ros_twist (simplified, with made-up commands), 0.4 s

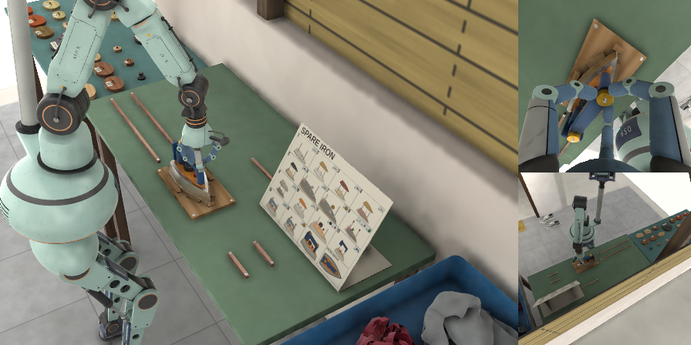R 280 -193 126, 0 0 -100, -100 -2 0, 26, tips 0 -20 131, 20 3 131, -15 15 132. Base. Camera -293 -1497 1246, 40 67 -63, 86 -51 0

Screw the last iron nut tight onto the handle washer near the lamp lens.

twist: {linear: {x: 0.000, y: 0.000, z: 0.000}, angular: {x: 0.00, y: 0.00, z: 0.00}}
gripper: {position: 0.033}
thumb: {thumb_x: 0.000, thumb_y: -0.005, thumb_z: 0.003}
index: {index_x: -0.002, index_y: 0.013, index_z: 0.002}
middle: {middle_x: -0.006, middle_y: -0.008, middle_z: 0.000}
cmd_vel: {linear: {x: 0.000, y: 0.000}, angular: {z: 0.000}}
